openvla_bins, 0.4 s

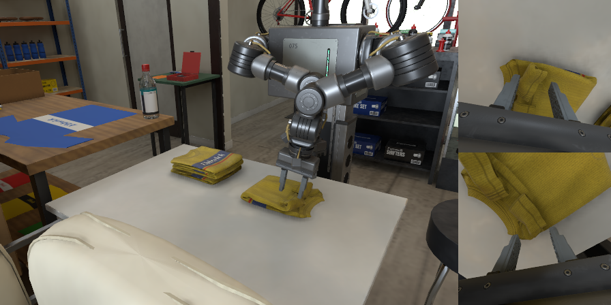R 259 65 1107, 3 93 37, -50 -31 81, 49. L 186 113 994, -10 89 45, -86 -31 41, 49. Base. Camera 560, -3 -93 -37

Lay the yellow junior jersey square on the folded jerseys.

127 114 123 128 128 128 114 126 114 123 112 137 107 113 128 128 128
